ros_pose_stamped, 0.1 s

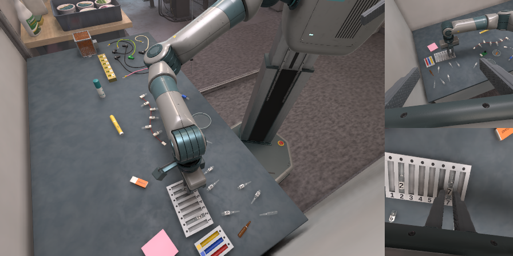R 605 -422 24, 0 1 -100, -83 -55 0, 17. L 461 -69 498, 29 -71 -64, -92 -39 1, 128. Camera 852 -386 652, -62 -7 -78, -14 99 2
right_pose: {position: {x: 0.6050, y: -0.4222, z: 0.0241}, orientation: {x: -0.881, y: 0.474, z: 0.004, w: 0.002}}
right_gripper: {position: 0.0167}
left_pose: {position: {x: 0.4614, y: -0.0695, z: 0.4981}, orientation: {x: 0.758, y: -0.497, z: 0.348, w: 0.238}}
left_gripper: {position: 0.1280}

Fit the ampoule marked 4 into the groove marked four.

right_pose: {position: {x: 0.6051, y: -0.4223, z: 0.0262}, orientation: {x: -0.881, y: 0.474, z: 0.003, w: 0.002}}
right_gripper: {position: 0.0247}
left_pose: {position: {x: 0.4615, y: -0.0694, z: 0.4980}, orientation: {x: 0.758, y: -0.497, z: 0.349, w: 0.238}}
